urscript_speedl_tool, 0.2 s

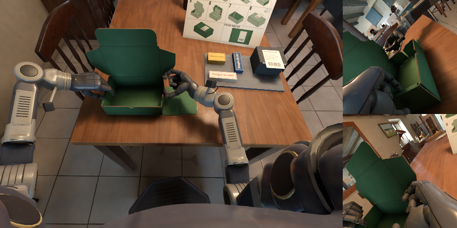R -31 481 404, -97 22 -5, -7 -12 99, 29, tips 16 16 109, 16 78 108, 6 44 73, -10 41 63, -21 39 57. L -262 522 385, 27 94 20, -93 31 -19, 21, tips 14 -22 124, 15 -71 125, 7 -44 70, -10 -41 61, -22 -40 55. Base. Head -9 60. Camera 1338, 0 87 49, 100 0 0

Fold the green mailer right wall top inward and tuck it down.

speedl(in_tool([0.004, 0.000, -0.011, 0.00, -0.05, 0.00]), a=5) # right
rq_move(173) # right
set_thumb([-0.002, -0.001, -0.011]) # right
set_index([0.000, 0.000, 0.000]) # right
set_middle([0.000, 0.000, 0.000]) # right
set_ring([0.001, 0.000, 0.009]) # right
set_little([-0.003, 0.000, 0.012]) # right
speedl(in_tool([0.001, -0.003, -0.010, 0.00, 0.00, 0.00]), a=5) # left
rq_move(195) # left
set_thumb([0.000, 0.000, 0.000]) # left
set_index([0.000, 0.000, 0.000]) # left
set_middle([0.000, 0.009, 0.015]) # left
set_ring([0.000, 0.009, 0.014]) # left
set_little([0.002, 0.003, 0.005]) # left
set_base([0.000, 0.000, 0.00])
set_head([0.00, 0.00])
